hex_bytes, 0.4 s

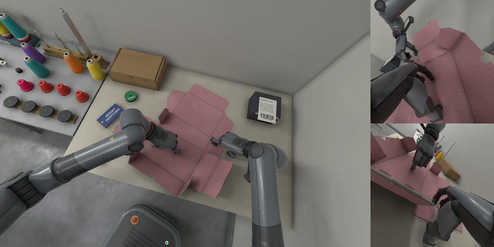R 189 679 173, -8 99 8, -74 -11 67, 28, tips 17 16 108, 27 76 109, 6 44 75, -13 40 67. L -41 680 171, 0 100 1, -99 0 17, 42, tips 17 -6 119, 27 -86 121, 6 -44 75, -13 -40 67. Base. Camera 695, 5 92 39, 100 -5 0

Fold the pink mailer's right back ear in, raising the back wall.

7FC84D8ED800800800B6F80080080080080080080080080080080080080080080080080080082F8008008008007F2800800800800800800800800800800
